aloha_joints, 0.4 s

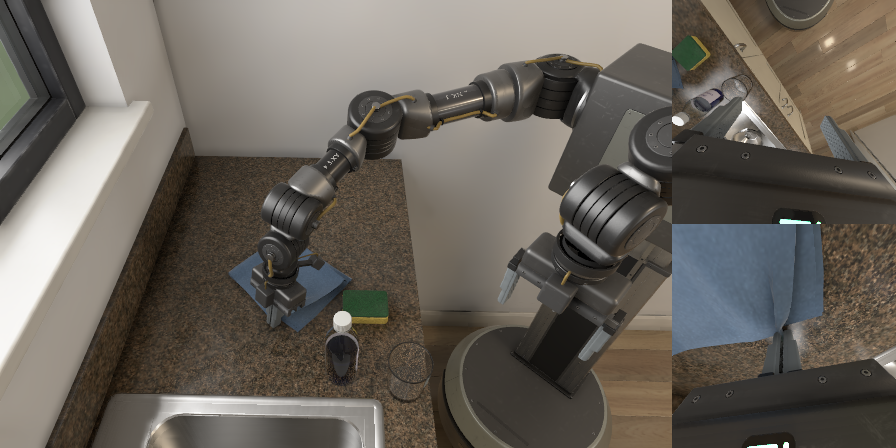R joints 87 33 -106 48 -63 5 106, 691 -423 15, 21 -2 -98, -5 100 -3, 2. L joints 142 -11 -140 85 -29 55 -166, 527 -3 308, 0 0 -100, 0 100 0, 110. Torso joints 800. Camera 974 50 850, -49 -50 -72, -72 69 1
[2.482, -0.198, -2.447, 1.482, -0.500, 0.966, -2.892, 1.00, 1.517, 0.571, -1.857, 0.842, -1.105, 0.093, 1.847, 0.02, 0.800]

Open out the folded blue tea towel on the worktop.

[2.484, -0.197, -2.445, 1.485, -0.500, 0.964, -2.891, 1.00, 1.558, 0.597, -1.854, 0.852, -1.143, 0.104, 1.825, 0.00, 0.800]
